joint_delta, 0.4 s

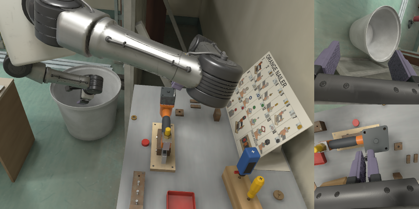R joints 78 50 -101 108 98 -74 84, 422 -213 292, -31 19 -93, 50 87 0, 8. L joints -23 -4 -14 91 -44 -97 2, 161 236 -11, -25 65 -72, 38 75 54, 94. Torso joints 537. Base. Camera -57 -832 891, 40 62 -67, 87 -48 8

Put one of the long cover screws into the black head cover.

R491497498493494506496492 B500500500
